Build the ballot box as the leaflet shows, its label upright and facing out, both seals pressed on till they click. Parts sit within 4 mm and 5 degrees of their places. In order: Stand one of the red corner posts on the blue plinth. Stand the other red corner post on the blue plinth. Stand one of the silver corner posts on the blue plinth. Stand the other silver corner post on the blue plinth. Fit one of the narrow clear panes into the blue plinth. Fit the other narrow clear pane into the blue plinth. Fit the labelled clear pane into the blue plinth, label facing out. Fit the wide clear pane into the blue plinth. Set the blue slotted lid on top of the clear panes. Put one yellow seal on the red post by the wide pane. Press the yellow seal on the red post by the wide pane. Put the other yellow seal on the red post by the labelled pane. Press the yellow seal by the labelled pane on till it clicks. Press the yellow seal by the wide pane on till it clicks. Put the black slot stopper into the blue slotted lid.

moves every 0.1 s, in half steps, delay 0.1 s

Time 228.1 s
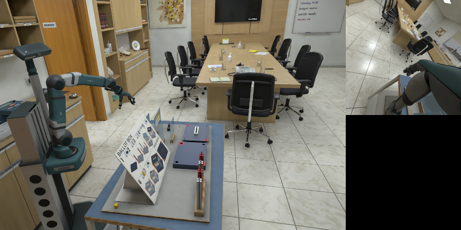C524 R409656652499600501568500573096t515488623i521606624m504606625e335583564

hold
R500498500
R500492500e500492500
R500484500e500484500
R500476500e500474500
R500470500e500468500
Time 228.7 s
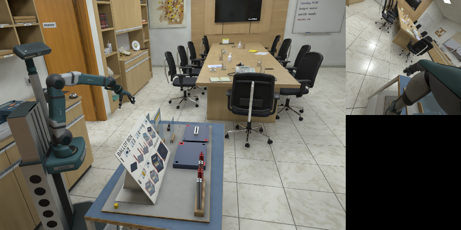C524 R409654652499600501568500573096t515488623i521606624m504606625e335582564

R500464500e500462500
R500456498e500460498
R500450498e498458499
R500448500e500458498
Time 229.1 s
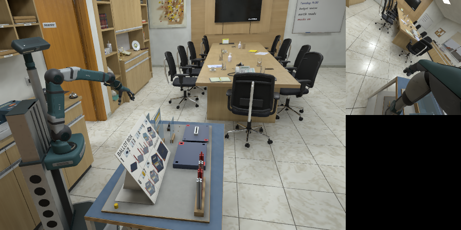C524 R409646652499600501568500573096t515488623i521606624m504606625e335574564

R500454500e500458500
R500460500e500458500
R500458500e500458500
R500458500e500458500
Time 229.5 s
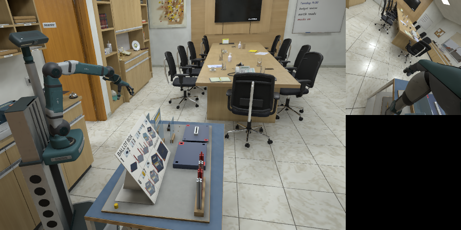C524 R409636652499600501568500573096t515488623i521606624m504606625e334565564

R500458500e500458500
R500458500e500458500
R500460500e500458500
R500458500e500458500
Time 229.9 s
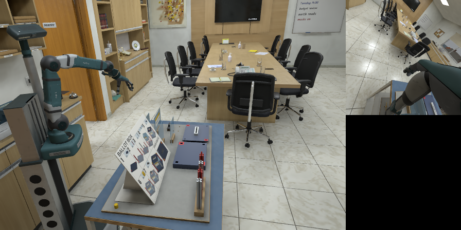C524 R409626652499600501568500573096t515488623i521606624m504606625e334556564

R500458500e500458500
R500460500e500458500
R500458500e500458500
R500458500e500458500
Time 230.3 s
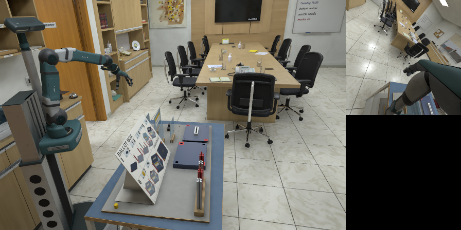C524 R409618652499600501568500573096t515488623i521606624m504606625e334547564

R500458500e500458500
R500458500e500458500
R500458500e500458500
R500458500e500458500
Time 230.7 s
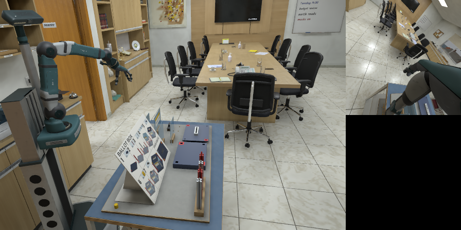C524 R409608652499600501568500573096t515488623i521606624m504606625e334538564

R500460500e500458500
R502458500e500458500
R502458500e500458500
R500458500e500458500
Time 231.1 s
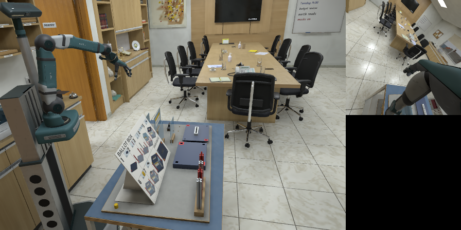C524 R409599652499600501568500573096t515488623i521606624m504606625e334529564

R500458498e500458500
R500458498e500458500
R500458500e500458500
R500458500e500458500
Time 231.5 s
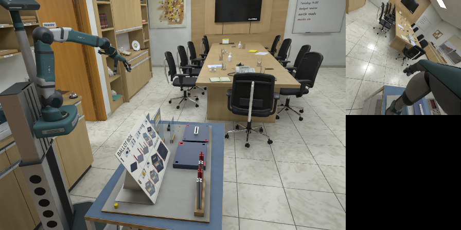C524 R409590652499600501568500573096t515488623i521606624m504606625e334520564

R500456500e500458500
R500458500e500458500
R500460500e500458500
R500464500e500458502
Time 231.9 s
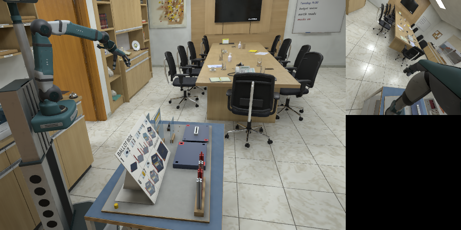C524 R409581652499600501568500573096t515488623i521606624m504606625e334510564

R500470500e502458501
R500478500e500470502
R500486498e500484500
hold
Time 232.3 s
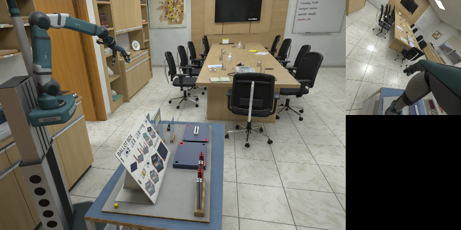C524 R409575652499600501568500573096t515488623i521606624m504606625e335502564

R500498500
hold
hold
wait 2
B500500504
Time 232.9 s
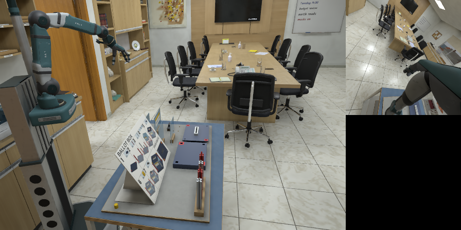C524 R409574652499600501568500573096t515488623i521606624m504606625e335502564

B500500512
B500500522
R498498500 B500500530
B500500538
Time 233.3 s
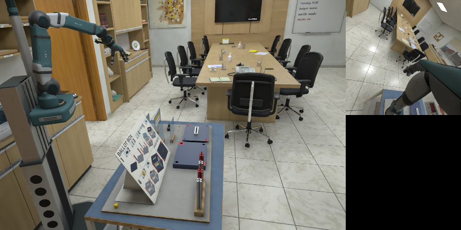C524 R405574656499600501565500576096t515488623i521606624m504606625e334502565

B500500546
R500500500 B500500554
R498500500 B500500560
B500500566
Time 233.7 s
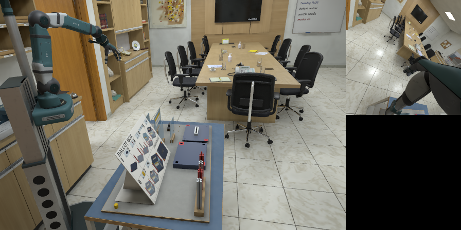C524 R389574669499600500553500585096t515488623i521606624m504606625e332502568

B500500571
B500500575
B500500578
B500500581
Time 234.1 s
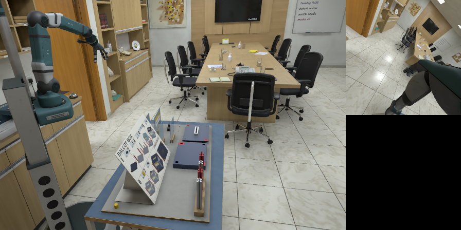C524 R362574682499600500534500594096t515488623i521606624m504606625e329502572

R498500502 B500500582
B500500583
B500500583
B500500582
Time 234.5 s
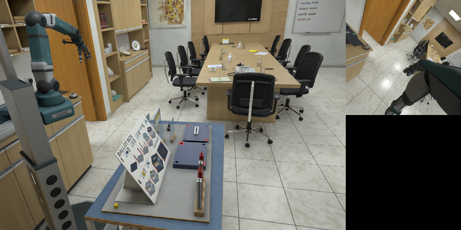C524 R329574691499600500510500600096t515488623i521606624m504606625e324502575

R501498498 B500500580
B500500577
B500500573
B500500567
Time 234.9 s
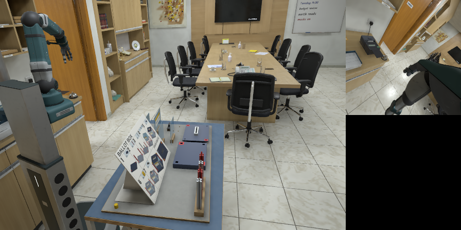C524 R296574691499600500486500599096t515488623i521606624m504606625e318502577

B500500561
B500500555
B500500549
R500500500 B500500541
